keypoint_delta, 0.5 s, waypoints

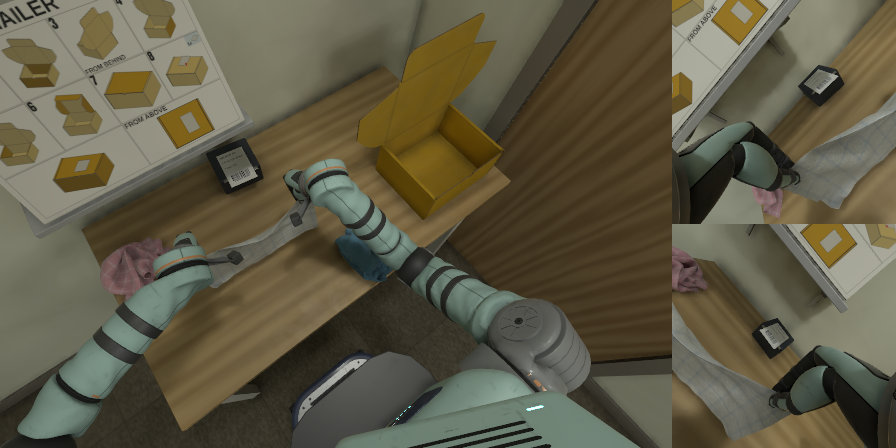R -66 705 393, 1 100 0, -62 0 79, 0, tips 11 30 105, 14 42 105, 2 41 106. L -264 705 246, 0 100 0, 57 0 -82, 0, tips 11 -29 105, 14 -41 105, 4 -41 106. Base. Camera 897, 3 91 42, 100 -3 0

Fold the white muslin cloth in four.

R500500500t504517494i502489496m501496498 L500500500t503482494i502511496m500507497 B500500500
